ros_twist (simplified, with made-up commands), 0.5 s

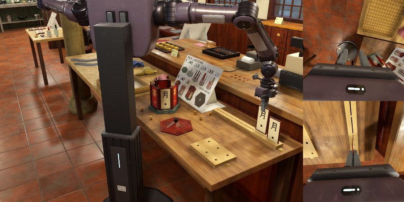R 202 -663 174, -1 0 -100, 70 -72 0, 2. L 413 347 402, 0 -1 -100, 78 -63 0, 36. Base. Camera -1203 -502 826, 87 27 -41, 28 -96 -4

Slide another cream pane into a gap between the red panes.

right_twist: {linear: {x: 0.060, y: 0.110, z: 0.040}, angular: {x: 0.00, y: -0.01, z: 0.65}}
right_gripper: {position: 0.000}
left_twist: {linear: {x: 0.000, y: 0.001, z: 0.000}, angular: {x: 0.00, y: 0.00, z: 0.00}}
left_gripper: {position: 0.036}
cmd_vel: {linear: {x: 0.000, y: 0.000}, angular: {z: 0.000}}
